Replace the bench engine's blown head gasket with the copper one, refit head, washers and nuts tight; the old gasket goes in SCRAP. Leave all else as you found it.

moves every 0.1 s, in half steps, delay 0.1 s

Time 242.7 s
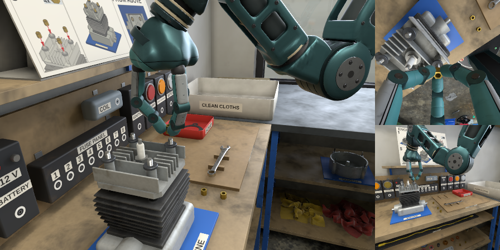C522 R491541350500600500600500502008t500488652i512507652m490506653e559523363

R501514499
R500512500
R500512500
R500512500500504500500
R500508500500530500500
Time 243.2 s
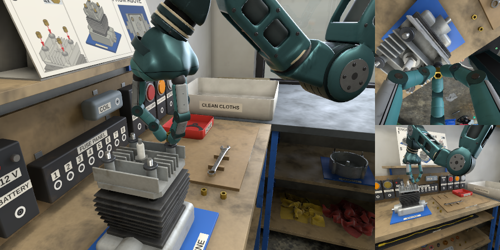C522 R491544350500600500600500501008t500488652i512507652m490506653e561524363

R500504500500558500500
R499504499500570500500
R499504499501572499500
R499504501501574499500
R499504501500570500500
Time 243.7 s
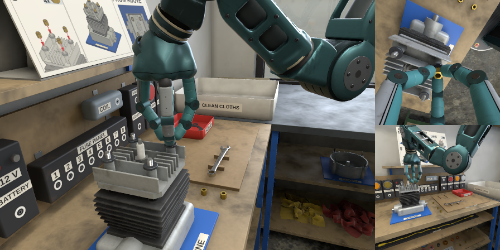C522 R491544350500600500582500443008t500488652i512507652m490506653e558522359

R499504499500544500500
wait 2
Rt500506497i492495495m508495495
Rt500502499i497498498m503498498
Rt500499500i501500500m499500500
Rt500499500m499501500
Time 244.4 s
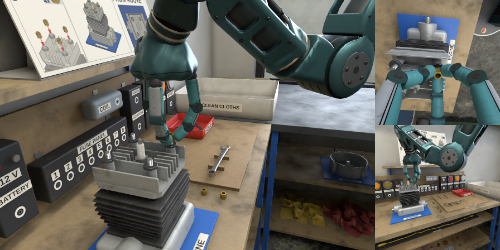C522 R491544350500600500570500429009t500487652i512507652m490506652e556520357

Rt500498500i501501500m498501500
R500502500t500498500i502501500m498501500
Rt500494500i505503500m494504500
R500498500500496500500t500494500i505503500m494504500
R501498501500480500500i503502500
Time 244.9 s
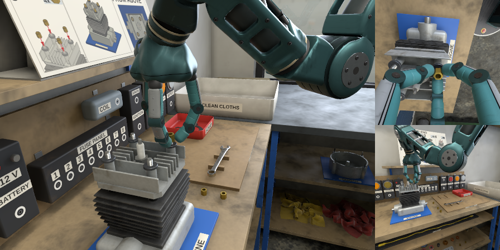C522 R491545350500600500570500429018t500483652i516509653m486508652e556521357

R506498506500466500500
R520498511500474500500
R530498518
R509500523
R477500523
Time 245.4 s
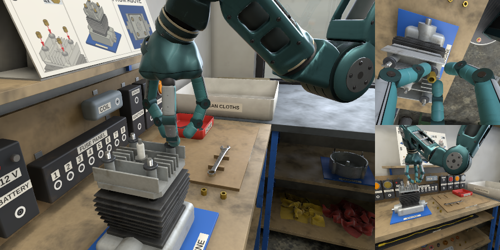C522 R495544353500600500582500442025t500479652i518511653m482510652e560523361

R459500507
R450500490
R465502473m507496497
R487502462m504498499
R515498462m501499500
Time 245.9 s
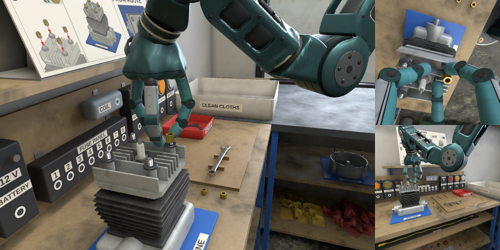C522 R486545350501600500581499442028t500479652i522513654m482510652e554520358

R537498463
R544500479i493496497
R540502506
R524502532i499499500
R514504551
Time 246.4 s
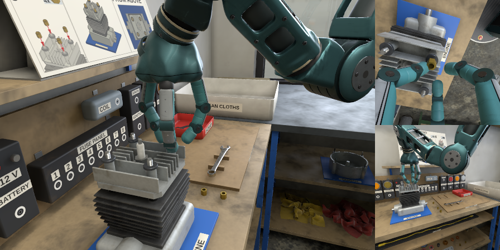C522 R494544347499600500582501443029t500473654i518510652m482510652e560523358

R500502551t500507498
R477496534t500504499
R462498507t500501500
R449500486m505497498
R457504472t500499500m508495497
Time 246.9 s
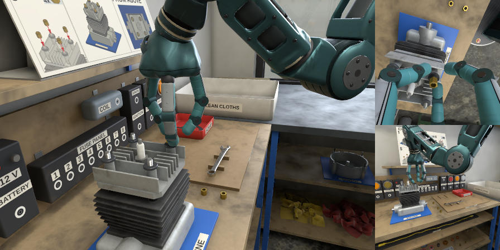C522 R491544353500600499582499443029t500480652i518510653m477513654e556521360

R483504463
R515498465m501499499
R539498463m499500500
R545500474i493496497
R541502501
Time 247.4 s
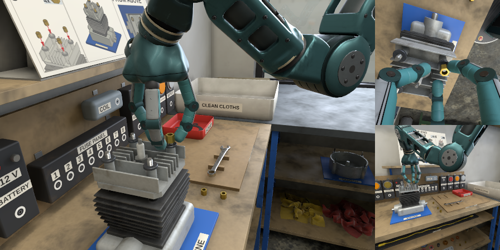C522 R491544346500600499582500442026t500479652i520511653m483510652e558521357

R524502530i499499499
R513504552t500505499
R499504555t500508498i501500501
R479496535
R463498506t500501500
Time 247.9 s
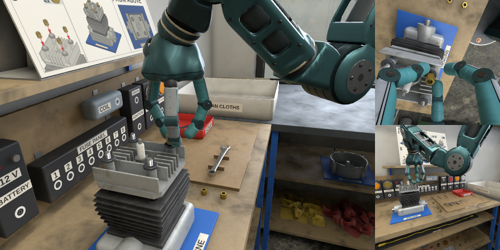C522 R494545354501600499582499443027t500480652i518510652m479512653e559523361

R450500485t500499500m506496498
R459502470m509495497
R484502465
R517500466m501499500
R538500465i495497498
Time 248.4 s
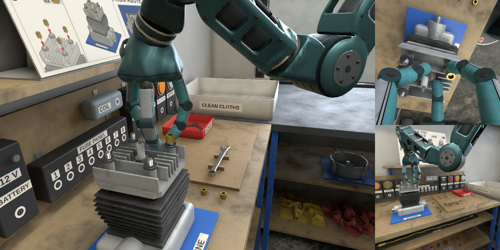C522 R486545350501600500581499442028t500479652i523513654m483510652e555520358

R544500476i493496497
R540500500
R524502530i499500500m499500500
R513504552
R500504554t500508498
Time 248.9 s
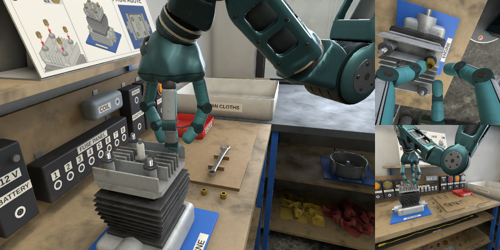C522 R494545348500600500582500443028t500474654i517510652m482510652e561523360

R479498535
R462498507t500501500
R449500486m506497498
R459504470m509495497
R483502463t500499500
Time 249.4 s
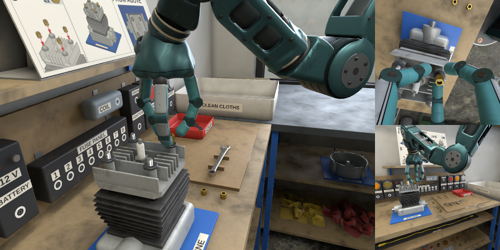C522 R488545352501600500582499442026t500480652i518510652m480511653e555520359

R515498465m501499500
R539500463
R545500474i493496498m499501501
R540500500
R524502530i499499499
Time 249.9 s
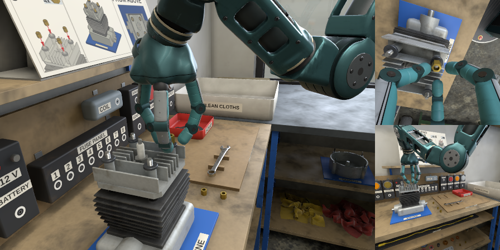C522 R493544346499600500582500442027t500476653i518510653m482510652e560522357

R513504552
R499504555t500508498
R479498535
R463498506t500501500i501500501
R452500486t500499500m506496497
